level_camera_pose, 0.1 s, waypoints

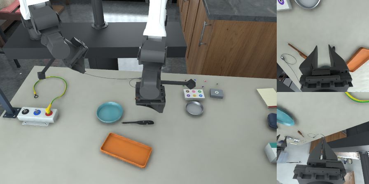R -223 552 655, 55 79 29, -51 4 86, 3. L 85 603 513, -2 100 1, 0 1 -100, 36. Camera 649, 0 72 70, 100 0 0
R444638414555579529449504586003 L521651378498600501500501400036

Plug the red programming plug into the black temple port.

R444638414555579528450504586000 L510651370498600501501501400036
